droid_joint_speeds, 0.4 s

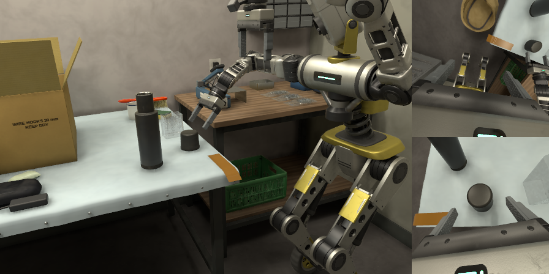R joints 77 95 -86 131 55 -50 48, 425 -360 100, 67 2 -74, 4 -100 0, 110. L joints 143 2 -111 62 144 -102 55, 404 -6 394, 0 0 -100, 0 -100 0, 110. Torso joints 288. Camera 974 788 500, -42 -84 -34, -88 46 -5

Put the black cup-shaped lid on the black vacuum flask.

[-0.13, -0.28, -0.09, -0.29, -0.23, 0.14, 0.13, 0.00, 0.00, 0.00, 0.00, 0.00, 0.00, 0.00, 0.00, 0.00, 0.000]
